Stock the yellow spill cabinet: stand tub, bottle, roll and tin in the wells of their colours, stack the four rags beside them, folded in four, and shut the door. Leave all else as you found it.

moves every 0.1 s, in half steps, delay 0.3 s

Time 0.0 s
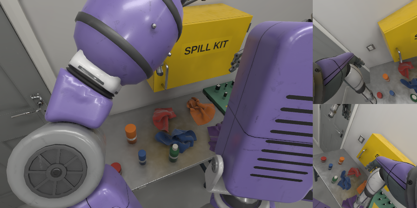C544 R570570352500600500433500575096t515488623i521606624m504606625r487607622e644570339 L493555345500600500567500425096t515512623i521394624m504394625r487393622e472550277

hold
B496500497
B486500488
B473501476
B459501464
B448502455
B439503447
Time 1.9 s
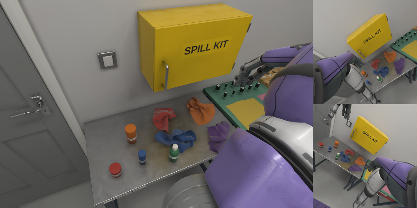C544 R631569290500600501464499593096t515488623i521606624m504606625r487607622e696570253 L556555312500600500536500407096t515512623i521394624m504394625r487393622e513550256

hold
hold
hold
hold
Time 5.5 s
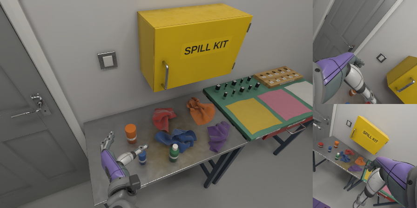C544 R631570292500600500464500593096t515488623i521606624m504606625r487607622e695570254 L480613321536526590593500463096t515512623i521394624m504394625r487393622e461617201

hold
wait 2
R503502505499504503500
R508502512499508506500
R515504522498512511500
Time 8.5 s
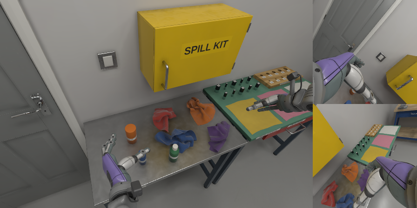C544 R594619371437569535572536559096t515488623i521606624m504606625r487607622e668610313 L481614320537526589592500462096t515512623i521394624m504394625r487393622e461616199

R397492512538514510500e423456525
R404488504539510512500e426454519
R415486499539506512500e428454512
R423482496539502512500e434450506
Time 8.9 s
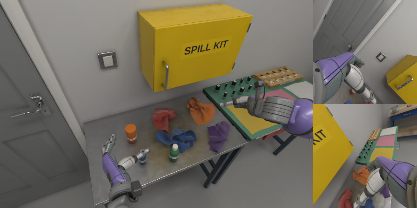C544 R571618376439554558578526557096t515488623i521606624m504606625r487607622e651602321 L481613320537526589592500462096t515512623i521394624m504394625r487393622e461616199

R431482494537498511500e442456503
R436480490537496511500e443456497
R446484491533494509500e451460495
R453484491529492507500e453458491
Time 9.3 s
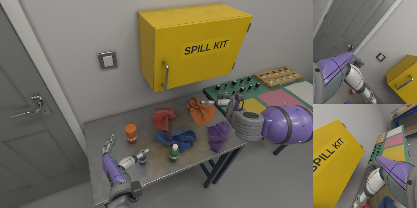C544 R555613376437531571577516561096t515488623i521606624m504606625r487607622e638592322 L481613320537526589592500462096t515512623i521394624m504394625r487393622e461616199

R460488491524490508500e460466491
R466490489522490507500e464470490
R473494492518492505500e470478491
R477494494514492503500e474478491
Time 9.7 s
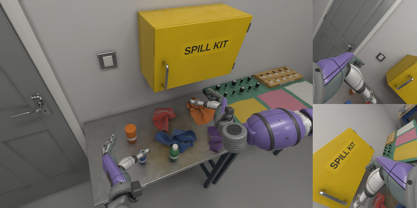C544 R544609374432512572573507568096t515488623i521606624m504606625r487607622e628584321 L481613320537526589592500462096t515512623i521394624m504394625r487393622e461616199

R482494495511494502500e483482492
R488494496508494502500e487488495
R494500499e493494497
R497498499503498501500e496496498
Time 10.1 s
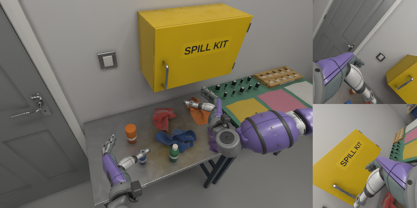C544 R539608373428502569569501572096t515488623i521606624m504606625r487607622e622580319 L481613320537526589592500462096t515512623i521394624m504394625r487393622e461616199

hold
hold
hold
R496524512486494497500t500501500i500499500m500499500r500499500
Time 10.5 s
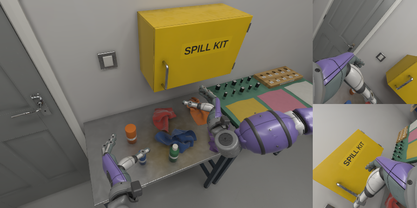C544 R538608372426500568568500574096t515488623i521606624m504606625r487607622e621579319 L481614320537526589592500462096t515512623i521394624m504394625r487393622e461616199

R491546523473490492500t500506501i500494501m500493500r500493500
R491554526469486490500t500511501i500489501m500488500r500488500
R491550523470482491500t500514501i500486501m500488500r500488500
R493546519472480495500t500506500i500495500m500490500r500490500
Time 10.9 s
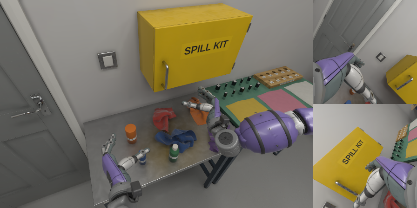C544 R537612374424508565565505576096t515490623i521603625m504604625r488605622e623580319 L481613320537526589592500462096t515512623i521394624m504394625r487393622e461616199

R497542517476480497500t500505500i500496500m500495500r500495500e526504502
R498536516477480498500t500503500m500499500r500497500e527502501
R500530514480480499500t500512500i500493500m500498500
R502524513482478502500t500502500i500499500m500499500
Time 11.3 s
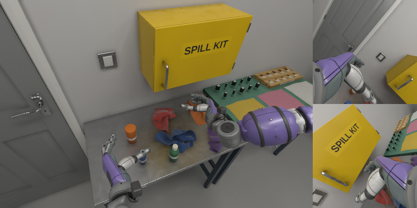C544 R536622378417522552555517581075t515501624i521592625m504591625r488591622e628583320 L481613320537526589592500462096t515512623i521394624m504394625r487393622e461616199

R504520514486478504500t500499500i500499500
R508514516488478508500i500502500e539526505
R512510514491478508500e542534505
R518504517494480509500e548538504
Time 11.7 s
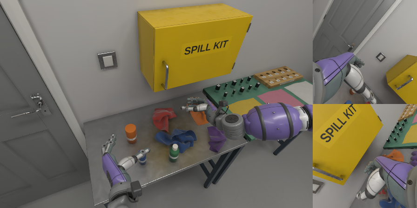C544 R536628381410526535542529586068t515507624i521589626m504590625r488590622e633585321 L481614320537526589592500462096t515512623i521394624m504394625r487393622e461616199

R521498517496480512500e545538503
R525492519499482513500e545540499
R529492519502484513500e547544498 L500502500
R536484521506484516500e545544496
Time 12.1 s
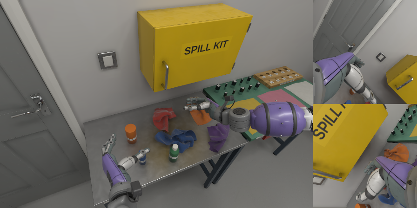C544 R538629383405522521527535589070t515505624i521589626m504590625r488590622e642592322 L481613320537526589592500462096t515512623i521394624m504394625r487393622e461616199

R542486523507486517500e546548493
R547474524511488519500e548552489
R552478523512490518500e544556487
R560474525517492518500e543556485
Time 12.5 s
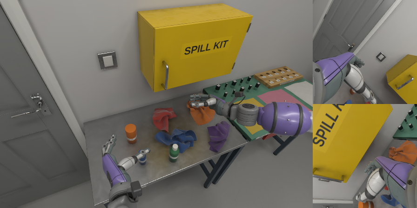C544 R545625387401511510513535593070t515505624i521589626m504590625r488590622e651600321 L481613320537526589592500462096t515512623i521394624m504394625r487393622e461616199

R559470523518496517500
R541488514511498512500
R516490506
hold
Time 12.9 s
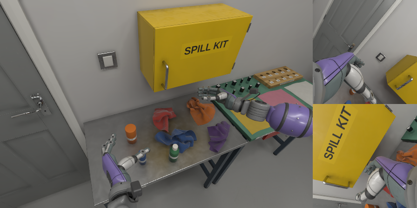C544 R557620391400499505505526596070t515505624i521589626m504590625r488590622e660611318 L481614320537526589592500462096t515512623i521394624m504394625r487393622e461616199

R497500499500500500500
hold
hold
R498502501
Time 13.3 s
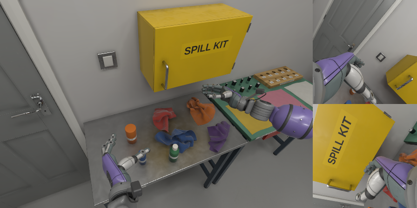C544 R559619392400496504503524597070t515505624i521589626m504590625r488590622e661613317 L480614320537526589592500462096t515512623i521394624m504394625r487393622e461616199

R487504499498502497500
R473510496494504494500
R454514492489508491500
R441518487487514487500e456478517
R430518482487518485500e447468519
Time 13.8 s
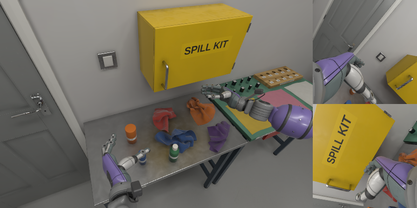C544 R556620392400498506505526597070t515505624i521589626m504590625r488590622e660612318 L481614320537526589592500462096t515512623i521394624m504394625r487393622e461616199

R427516477490524482500e434458520
R433514473495528482500e427452517
R441498470502534482500e426440511
R457490469508536483500e422440506
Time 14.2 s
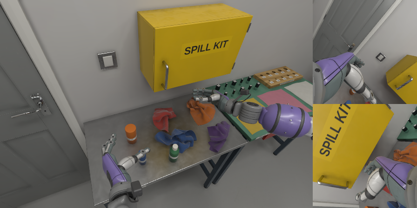C544 R543624389402508517519533593070t515505624i521590626m504590625r488590622e649607322 L481614320537526589592500462096t515512623i521394624m504394625r487393622e461616199

R470480470515538487500e421438500
R482464469523538492500e424434491
R493456468528534495500e432442488
R500448468531530499500e438446484
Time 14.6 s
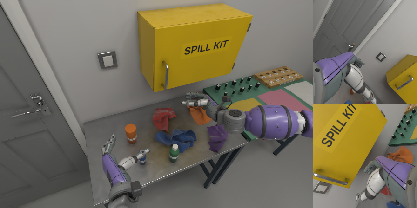C544 R534623384409517538542527587070t515505624i521590626m504590625r488590622e638598323 L481614320537526589592500462096t515512623i521394624m504394625r487393622e461616199

R505454472530526502500e450456483
R506456477526520502500e458466485
R507462481521514503500e474470486
R504482488511508502500
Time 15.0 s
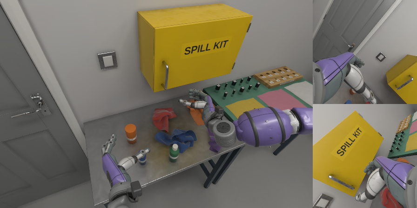C544 R534613378422508563563507577070t515505624i521590626m504590625r488590622e622584320 L481614320537526589592500462096t515512623i521394624m504394625r487393622e461616199

R501492494
hold
hold
hold
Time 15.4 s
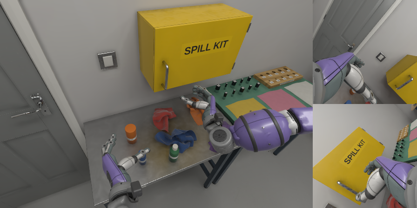C544 R535608376427500568568500573070t515505624i521590626m504590625r488590622e618580319 L481614320537526589592500462096t515512623i521394624m504394625r487393622e461616199

R500544524480484485500
R500588546459468472500
R515606558450452476500
R531594549453442491500e604546515
R554558541463438513500e634580513
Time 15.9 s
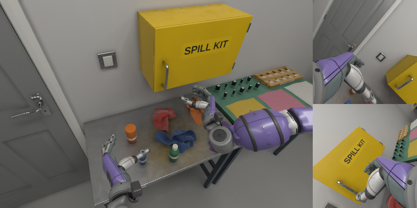C544 R534613378423510563563503577070t515505624i521590626m504590625r488590622e622581320 L480614320537526589592500462096t515512623i521394624m504394625r487393622e461616199

R566516530474444537500e637600499
R566474516482454556500e622610488
R550446500483464564500e587610482
R527426487479474569500
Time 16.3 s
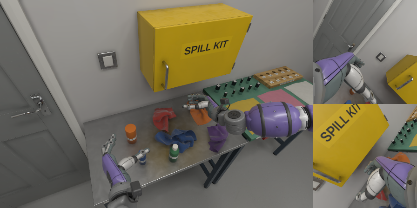C544 R540629386406524524530527592070t515505624i521590626m504590625r488590622e645595321 L480613320537526589592500462096t515512623i521394624m504394625r487393622e461616199

R508420480471482568500
R499434481460486566500
R501440487454488560500
R506452494449488556500
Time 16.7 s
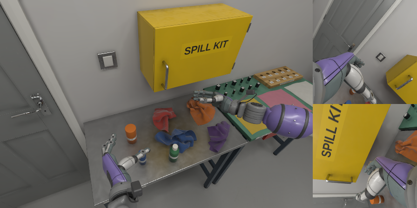C544 R548616385402482501493544589070t515505624i521590626m504590625r488590622e657613319 L481613320537526589592500462096t515512623i521394624m504394625r487393622e461615199

R505456497446488553500
R506464501444488550500
R507468503444486550500
R509472503443486548500
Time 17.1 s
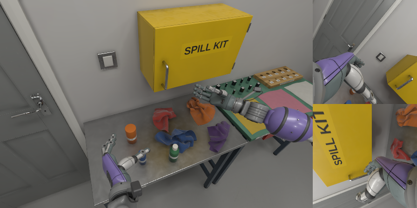C544 R550603383417444506464562569070t515505624i521590626m504590625r488590622e657620318 L481614320537526589592500462096t515512623i521394624m504394625r487393622e461615199

R508476504444486545500
R508478504444484545500
R506480506447484543500
R506484506446482541500
